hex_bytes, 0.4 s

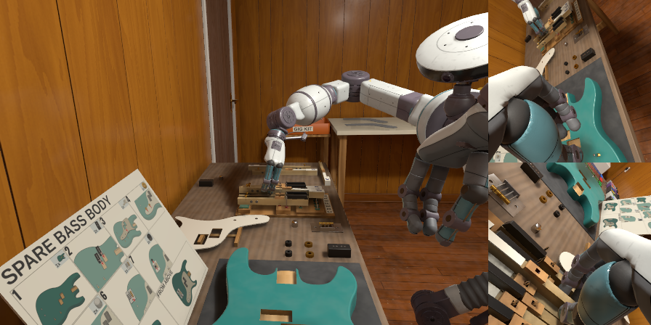R 67 413 1117, -30 95 -1, -13 -5 -99, 8, tips 21 44 153, 34 72 155, 10 73 154. L 256 226 433, -28 94 -19, 22 -13 -97, 20, tips 21 -38 153, 34 -78 154, 9 -78 155. Base. Camera 490, -1 28 96, 100 4 0

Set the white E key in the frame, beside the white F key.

800800800800800800E5A7FF7C080580783580980183380A800800800800800800D4C800800800800800800800800800800800800
